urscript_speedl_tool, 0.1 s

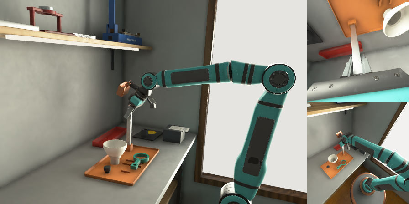R -120 309 1199, -51 84 16, -30 0 -96, 20. Camera 503, 1 19 98, 100 -4 0

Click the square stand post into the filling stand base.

speedl(in_tool([-0.058, 0.000, -0.094, 0.00, 0.00, 0.00]), a=5)
rq_move(255)
